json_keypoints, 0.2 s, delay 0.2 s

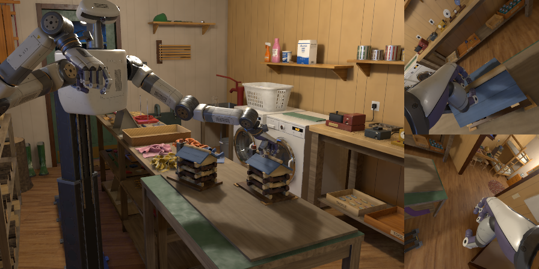R 420 -441 551, 0 0 -100, 100 0 0, 28, tips 16 17 107, 16 77 108, 6 44 74, -10 40 66, -21 39 59. L 746 325 184, 0 -1 -100, -63 -77 0, 4, tips 18 -33 106, 18 -59 108, 7 -45 62, -10 -43 56, -22 -42 51. Base. Camera 1161 -1271 685, -42 88 -23, 90 43 0
{"right": {"points": [419.9, -441.3, 671.5, 395.6, -440.7, 551.5, 443.9, -440.9, 551.5], "thumb": [15.9, 17.2, 107.0], "index": [15.9, 77.3, 107.8], "middle": [6.1, 43.8, 73.9], "ring": [-9.7, 40.4, 66.3], "little": [-21.0, 39.0, 59.4]}, "left": {"points": [745.5, 325.5, 304.1, 738.4, 315.6, 184.1, 753.3, 333.9, 184.0], "thumb": [17.5, -33.3, 105.9], "index": [18.2, -58.8, 107.9], "middle": [6.6, -44.8, 62.3], "ring": [-10.0, -42.9, 55.8], "little": [-22.0, -41.9, 50.7]}, "base": [0.0, 0.0, 0.000]}

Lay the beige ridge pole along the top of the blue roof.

{"right": {"points": [420.3, -441.4, 671.5, 395.9, -440.6, 551.6, 444.2, -440.7, 551.5], "thumb": [15.8, 16.9, 107.1], "index": [16.2, 77.5, 107.1], "middle": [6.1, 43.8, 73.4], "ring": [-9.7, 40.3, 65.9], "little": [-20.7, 39.0, 59.4]}, "left": {"points": [745.6, 325.5, 303.1, 736.8, 313.7, 183.1, 754.9, 335.8, 183.0], "thumb": [17.5, -28.8, 106.2], "index": [17.3, -63.1, 107.9], "middle": [6.6, -44.8, 62.2], "ring": [-10.1, -43.2, 55.8], "little": [-21.6, -41.9, 50.6]}, "base": [0.0, -0.1, 0.000]}
